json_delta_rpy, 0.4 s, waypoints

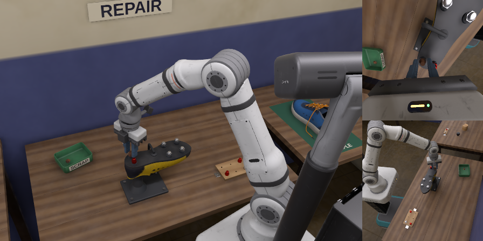R 533 204 196, 1 1 -100, -95 -31 -1, 24. Base. Camera -260 609 1057, 61 -48 -63, -58 -81 6

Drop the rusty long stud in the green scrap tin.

{"arm": {"position": {"x": 0.3, "y": 0.6, "z": -0.8}, "rotation": {"roll": 0.4, "pitch": 0.5, "yaw": -48.8}}, "base": {"forward": -0.2, "left": 0.0, "turn_left": 0.0}}
